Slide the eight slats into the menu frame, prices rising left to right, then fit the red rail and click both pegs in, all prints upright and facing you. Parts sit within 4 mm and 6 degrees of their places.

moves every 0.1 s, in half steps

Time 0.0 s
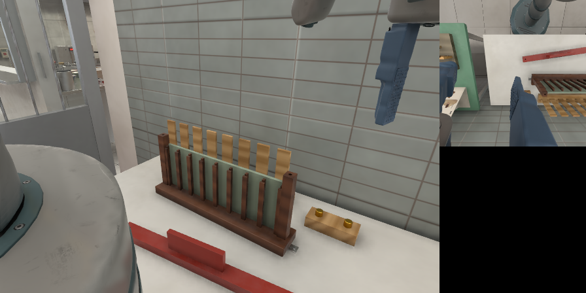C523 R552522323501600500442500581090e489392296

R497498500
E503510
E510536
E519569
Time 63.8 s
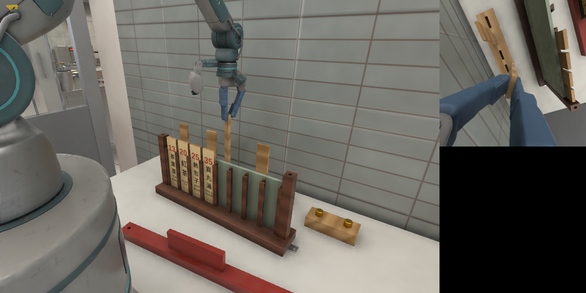C523 R506561454500600501402500480008e464441389

R497446455500578500500
R496446454498576500500
R498448454498576502500
R495448454500578502500
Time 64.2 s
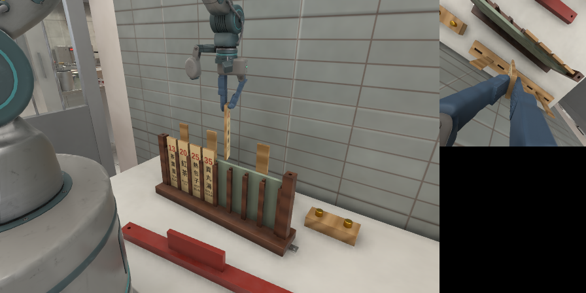C523 R506552446500600501404500529008e461432381

R497446454500578500500
R497446454500578500500
R497448454500578500500
R496448455499578501500
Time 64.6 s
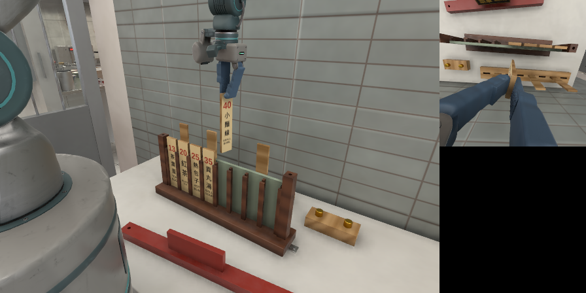C523 R505542437500600502436498577008e457424371

R497448453499578502500
R497448453500578500500
R496454452498578499500
R497460453498576500500
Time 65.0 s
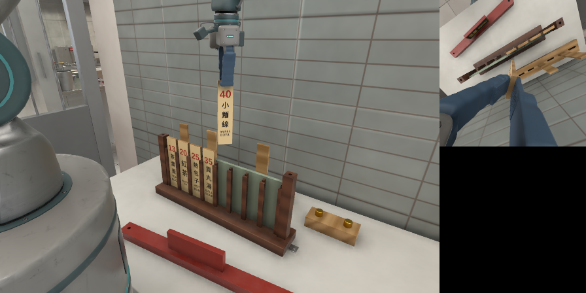C523 R504530426500600502495498600008e453418362

R496474452500576500500
R496490452500576500500
R495518454500570500500
R497540460500556500500
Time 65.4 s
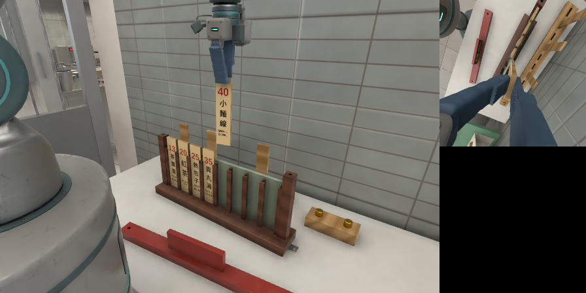C523 R504529417501600502548498588008e450414356

R498542476499534498500
R498530489
R498516497
R498506497500500500500
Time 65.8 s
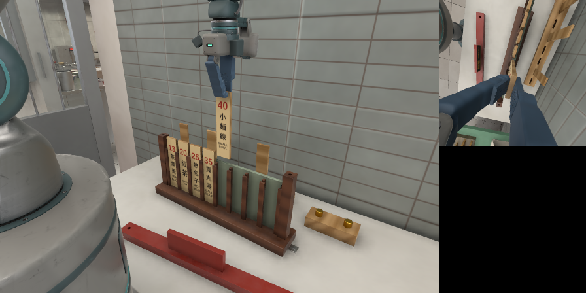C523 R504536414502600501560498580008e452415357

R498500497
hold
hold
hold
R499506498
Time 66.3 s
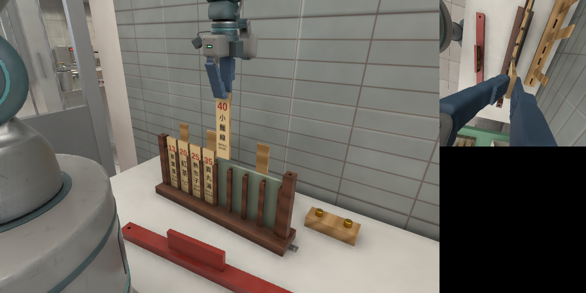C523 R503537414501600501560498580008e452415357

R498516497
R498526497
R498532497
R498540497
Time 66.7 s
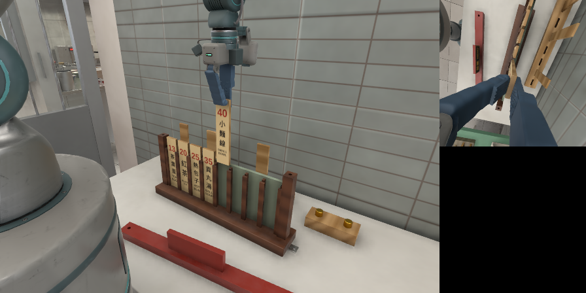C523 R503542414501600501560498580008e454417359

R498552497
R499572498
R500588500
R499598498
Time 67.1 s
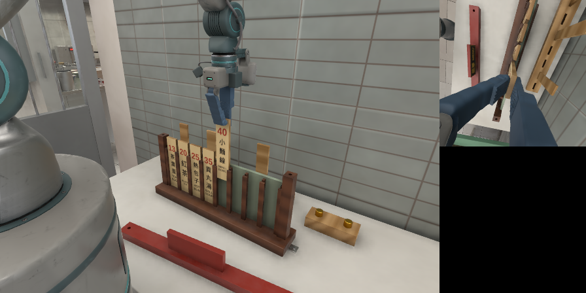C523 R503557414501600501560498580008e460423366

R498598497501502502500
R498592497
R498580497
R498558497
